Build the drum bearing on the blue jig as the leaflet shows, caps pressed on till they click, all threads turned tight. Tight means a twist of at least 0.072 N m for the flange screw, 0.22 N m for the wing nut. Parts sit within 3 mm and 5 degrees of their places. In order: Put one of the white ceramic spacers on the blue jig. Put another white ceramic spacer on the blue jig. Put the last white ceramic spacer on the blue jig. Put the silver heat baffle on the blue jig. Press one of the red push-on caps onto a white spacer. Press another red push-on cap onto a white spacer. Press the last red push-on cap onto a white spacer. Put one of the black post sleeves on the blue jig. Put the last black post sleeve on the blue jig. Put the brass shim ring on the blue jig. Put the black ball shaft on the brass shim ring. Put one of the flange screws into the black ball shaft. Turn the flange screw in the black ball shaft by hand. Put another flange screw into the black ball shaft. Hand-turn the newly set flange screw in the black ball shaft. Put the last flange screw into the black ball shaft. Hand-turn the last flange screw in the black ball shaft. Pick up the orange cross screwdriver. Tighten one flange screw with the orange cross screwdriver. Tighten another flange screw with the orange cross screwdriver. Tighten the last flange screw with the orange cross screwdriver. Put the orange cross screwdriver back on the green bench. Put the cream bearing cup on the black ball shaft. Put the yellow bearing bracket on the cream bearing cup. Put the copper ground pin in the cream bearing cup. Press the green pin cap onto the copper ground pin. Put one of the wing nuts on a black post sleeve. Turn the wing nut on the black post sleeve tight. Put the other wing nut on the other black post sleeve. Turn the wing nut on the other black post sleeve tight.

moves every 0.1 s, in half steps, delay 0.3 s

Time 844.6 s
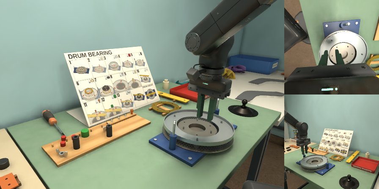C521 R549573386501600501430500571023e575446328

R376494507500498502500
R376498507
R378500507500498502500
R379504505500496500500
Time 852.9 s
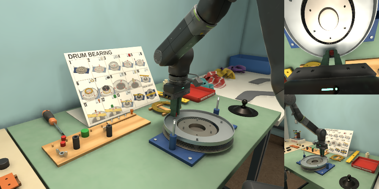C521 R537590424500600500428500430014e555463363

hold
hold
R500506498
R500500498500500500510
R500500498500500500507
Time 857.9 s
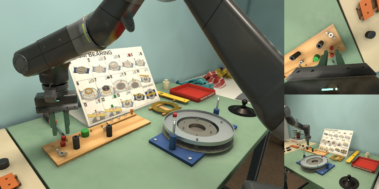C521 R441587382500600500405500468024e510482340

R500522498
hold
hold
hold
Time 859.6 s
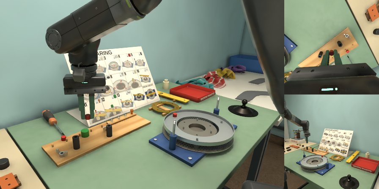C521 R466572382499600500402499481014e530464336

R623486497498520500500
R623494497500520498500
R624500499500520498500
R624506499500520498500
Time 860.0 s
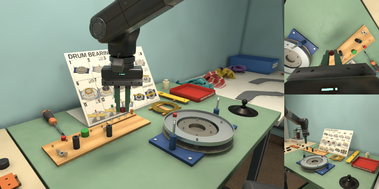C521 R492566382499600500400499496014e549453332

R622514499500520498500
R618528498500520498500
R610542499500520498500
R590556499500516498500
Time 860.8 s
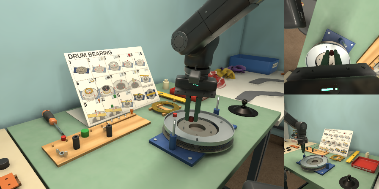C521 R543575382500600500403500525014e571446328

R500518498
hold
hold
hold
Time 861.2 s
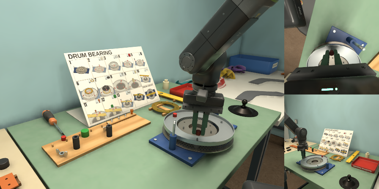C521 R548585382500600500404500528014e566449335

hold
R500500500
hold
hold
R498500498
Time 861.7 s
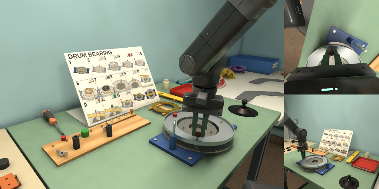C521 R548586382500600500404500527014e566449336

hold
hold
hold
hold
hold
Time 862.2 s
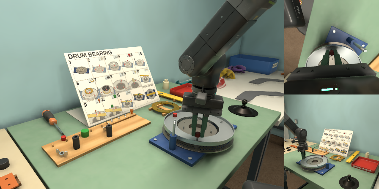C521 R547586382500600500404500527014e565449336

hold
R500502498
R500506498
R500508498
R500508498
R500510498
R500510500
R500510500
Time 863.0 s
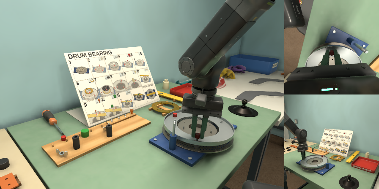C521 R547588382500600500404500527014e564450337

R500510498
R500510498
R500510500
R500512500
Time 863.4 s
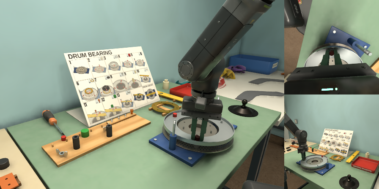C521 R547590382500600500404500527014e563450339

R500500500
hold
hold
hold
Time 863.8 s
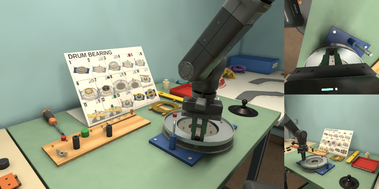C521 R547590382500600500404500528014e562451339

hold
hold
R500500500500500500510
R500500500500500500507
hold
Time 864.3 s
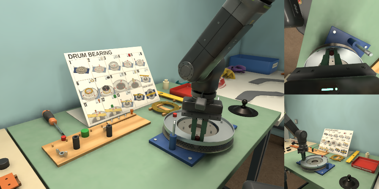C521 R547590382500600500404500528014e563451339

hold
hold
R500482498
R498454498
R484428499500494500500
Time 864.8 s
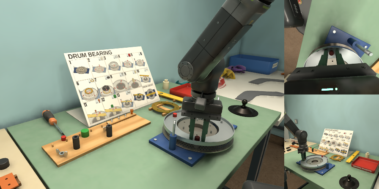C521 R547590382500600500404500528023e563451339

R461410501500486500500
R432414503500476500500
R407432507500468500503
R390456509500462500500
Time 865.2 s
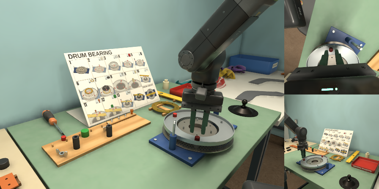C521 R546581382500600500403500526021e568448332

R382474510498460500500
R380486508498458500500
R378496507500458500500
R378504509500458502500
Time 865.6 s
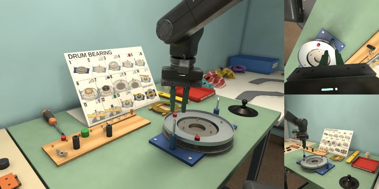C521 R527566383500600501400500503021e569447327

R380510510500458502500
R380514510500458502500
R382518508500458502500
R382524508500460502500
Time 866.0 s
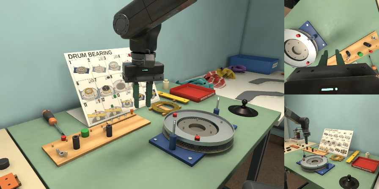C521 R500564385501600500404501472024e553452333

R384528508502460502500
R386534509502460502500
R388538509500460502500
R395544506500462500500
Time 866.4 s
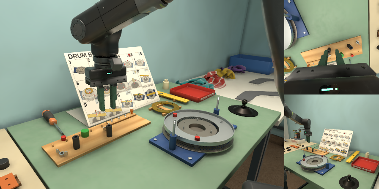C521 R474569388501600500418500443024e535461338

R409546507500468500500
R434544506500476502500
R465538503502486502500
R487528502
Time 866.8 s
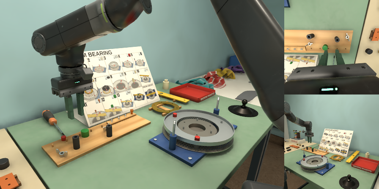C521 R449577390501600500438500421024e516477342

R496516499
R500508500500500502500
hold
hold
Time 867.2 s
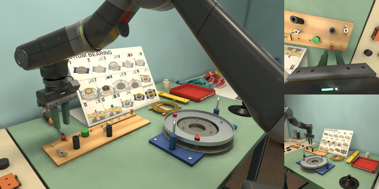C521 R439586390501600500448501414024e508486344

R502498498
hold
hold
hold
hold
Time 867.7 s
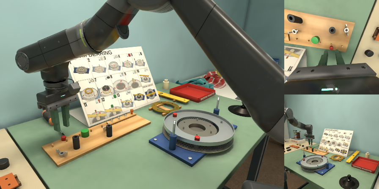C521 R439587390500600500449500414024e508487344

hold
hold
hold
R502498498
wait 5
R502520500
R504540501
R504548499
R502540498500500500475
R502522498
hold
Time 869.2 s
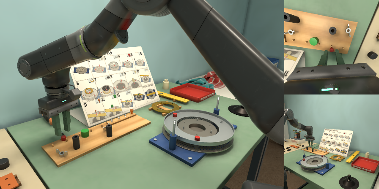C521 R439593391500600500448500414024e507488345

R502500498
hold
hold
R502494498
